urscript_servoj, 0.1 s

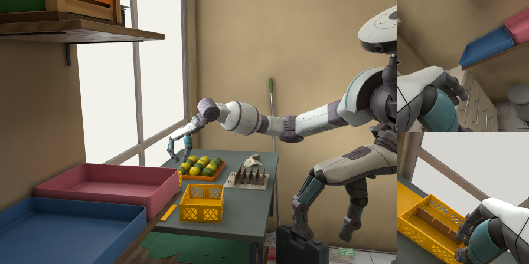R joints 68 60 -28 99 44 -75 36, 795 -495 144, 5 -2 -100, 97 -25 6, 13, tips 21 41 153, 33 75 154, 9 75 154. L joints 132 106 -93 136 62 -62 44, 536 488 273, 21 3 -98, -97 -13 -21, 59, tips 21 -18 154, 34 -97 155, 9 -98 155. Torso joints 415. Base. Camera 788 1090 574, -5 -98 -19, -100 5 -2
servoj([1.1885, 1.0416, -0.4864, 1.7328, 0.7744, -1.3168, 0.6368]) # right
rq_move(227) # right
set_thumb([0.021, 0.041, 0.153]) # right
set_index([0.033, 0.075, 0.154]) # right
set_middle([0.009, 0.075, 0.154]) # right
servoj([2.3029, 1.8470, -1.6208, 2.3806, 1.0816, -1.0744, 0.7757]) # left
rq_move(128) # left
set_thumb([0.021, -0.018, 0.154]) # left
set_index([0.034, -0.097, 0.155]) # left
set_middle([0.009, -0.098, 0.155]) # left
set_torso([0.415])
set_base([0.000, 0.000, 0.0000])

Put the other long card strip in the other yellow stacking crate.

servoj([1.0575, 1.1670, -0.4162, 1.8432, 0.8469, -1.2877, 0.6919]) # right
set_thumb([0.022, 0.041, 0.154]) # right
set_index([0.033, 0.074, 0.154]) # right
servoj([2.3033, 1.8466, -1.6197, 2.3815, 1.0812, -1.0769, 0.7761]) # left
rq_move(127) # left
set_index([0.034, -0.098, 0.155]) # left
